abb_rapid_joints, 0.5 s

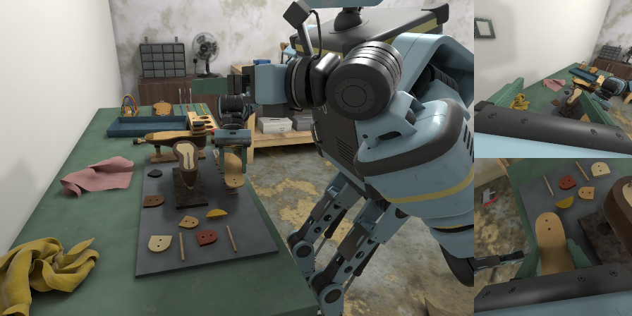R joints 65 30 -59 121 -120 75 -6, 396 -1 88, 11 59 -80, 98 -18 0, 54. L joints 46 56 12 120 -77 61 -26, 478 296 403, 61 -78 -17, -79 -59 -14, 110. Torso joints 450. Base. Camera 574 749 501, -22 -87 -44, -97 24 1
T_ROB_R: MoveAbsJ [65.3,30.3,-59.4,121.4,-119.6,74.5,-5.8], vmax, fine, tool0;
T_ROB_R: g_MoveTo 54.0;
T_ROB_L: MoveAbsJ [46.4,55.9,11.8,120.1,-76.7,61.5,-25.7], vmax, fine, tool0;
T_ROB_L: g_MoveTo 110.0;
Set_torso [449.5];
Set_base [0.0,0.0,0.0];

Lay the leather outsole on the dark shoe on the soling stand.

T_ROB_R: MoveAbsJ [76.5,29.9,-52.1,117.2,-103.9,81.8,-10.2], vmax, fine, tool0;
T_ROB_R: g_MoveTo 44.0;
Set_base [-0.1,0.1,0.0];
